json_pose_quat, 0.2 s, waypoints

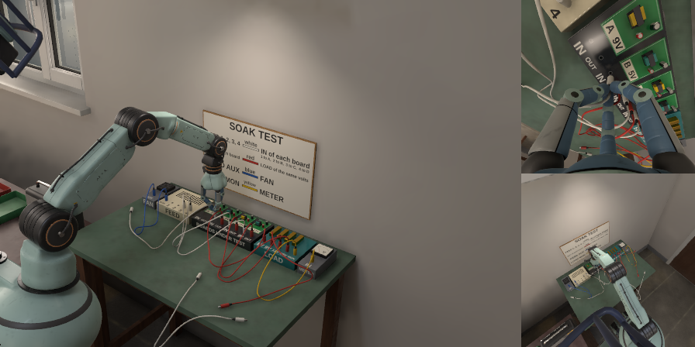R 597 -69 104, 1 0 -100, 50 -87 1, 1, tips 0 -6 146, 10 6 148, -7 4 146. Base. Camera -757 -1201 1131, 74 51 -45, 58 -81 3
{"arm": {"position": [0.597, -0.069, 0.104], "rotation": [0.003, 0.966, 0.259, 0.003], "gripper": 0.001, "thumb": [0.000, -0.006, 0.146], "index": [0.010, 0.006, 0.148], "middle": [-0.007, 0.004, 0.146]}, "base": [0.000, 0.000, 0.000]}

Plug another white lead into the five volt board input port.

{"arm": {"position": [0.597, -0.066, 0.101], "gripper": 0.000, "thumb": [0.000, -0.007, 0.146], "index": [0.000, 0.001, 0.143], "middle": [-0.003, 0.001, 0.143]}}
